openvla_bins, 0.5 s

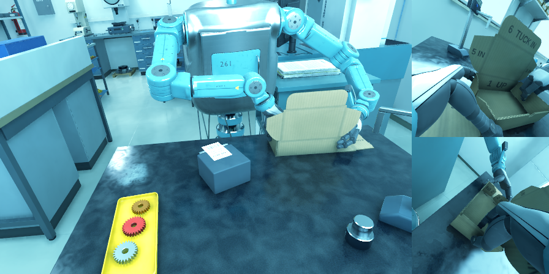R 244 4 865, -3 88 48, 100 2 1, 7, tips 15 29 123, 17 59 124, 7 44 67. L 427 -10 858, -88 44 19, -5 -48 88, 96, tips 15 23 117, 21 -118 117, 4 -115 121. Base. Camera 477, -8 -87 -48

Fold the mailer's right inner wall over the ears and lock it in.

126 130 130 127 110 162 1 128 134 126 128 123 125 128 128 127 128 128 128 128 128 128 255 127 128 129 128 128 128 128 128 128 128 128 128
